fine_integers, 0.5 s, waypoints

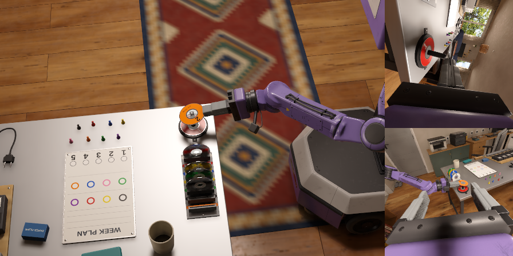R 479 -71 298, 29 92 -26, 95 -29 4, 94. L 614 206 75, 98 -4 -21, 21 -1 98, 1. Camera 693 1364 1602, -2 -58 -81, -100 9 -4
47898,-7116,29755,-16402,-12487,-12890,9400,61373,20604,7546,13802,13316,10784,61

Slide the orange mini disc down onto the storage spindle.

47903,-7123,29758,-16413,-12482,-12876,9400,61270,20511,4621,13816,13307,10788,0
